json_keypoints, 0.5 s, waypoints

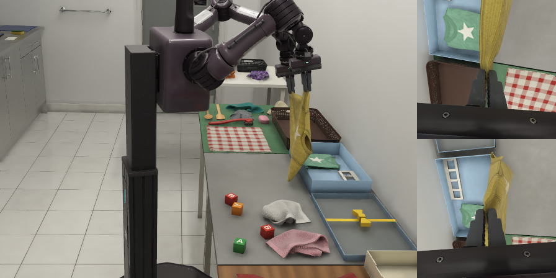R 517 -119 1222, 20 -5 -98, -95 25 -20, 4. L 579 115 1145, 20 -5 -98, -95 25 -21, 3. Base. Camera -426 -1701 1705, 31 88 -37, 95 -31 4
{"right": {"points": [493.0, -112.6, 1340.0, 528.1, -121.5, 1224.9, 505.1, -115.5, 1220.0]}, "left": {"points": [554.3, 121.2, 1262.3, 567.6, 117.5, 1142.6, 589.6, 111.8, 1147.4]}, "base": [0.0, 0.0, 0.000]}

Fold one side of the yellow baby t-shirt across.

{"right": {"points": [493.1, -112.1, 1340.0, 528.9, -121.5, 1225.1, 504.3, -115.1, 1219.9]}, "left": {"points": [554.3, 121.7, 1262.2, 569.1, 117.4, 1142.7, 588.0, 112.4, 1146.9]}}
